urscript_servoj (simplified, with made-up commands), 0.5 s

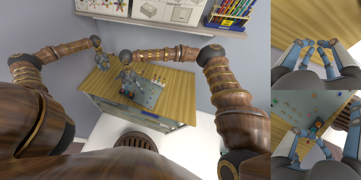R joints 8 88 -97 106 86 -84 -60, 517 149 1009, 0 -1 -100, -93 37 0, 7, tips 0 -13 163, 132 0 168, 0 14 163, -135 0 167. L joints 61 84 -98 89 84 -81 101, 715 445 961, 0 0 -100, -32 -95 0, 19, tips 0 20 179, 20 0 179, 0 -19 179, -19 0 179. Torso joints 388. Base. Camera 106 17 1618, 53 10 -84, 19 -98 0
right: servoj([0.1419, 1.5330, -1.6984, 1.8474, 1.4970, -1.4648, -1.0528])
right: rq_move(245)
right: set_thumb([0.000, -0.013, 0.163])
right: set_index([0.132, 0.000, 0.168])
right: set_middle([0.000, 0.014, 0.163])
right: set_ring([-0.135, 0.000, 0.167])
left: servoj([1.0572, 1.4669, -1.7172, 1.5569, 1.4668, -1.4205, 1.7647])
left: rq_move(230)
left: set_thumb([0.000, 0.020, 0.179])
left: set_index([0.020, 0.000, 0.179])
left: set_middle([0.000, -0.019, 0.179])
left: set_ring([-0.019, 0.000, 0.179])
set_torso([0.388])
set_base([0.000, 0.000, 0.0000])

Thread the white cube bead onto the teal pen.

right: servoj([0.0808, 1.5304, -1.6916, 1.7871, 1.4981, -1.4583, -1.1438])
right: rq_move(255)
right: set_thumb([0.000, -0.011, 0.161])
right: set_index([0.132, 0.000, 0.169])
right: set_middle([0.000, 0.012, 0.161])
right: set_ring([-0.138, 0.000, 0.165])
left: servoj([1.0569, 1.4666, -1.7176, 1.5578, 1.4659, -1.4199, 1.7659])
left: set_ring([-0.020, 0.000, 0.179])
set_base([0.000, 0.000, -0.0001])
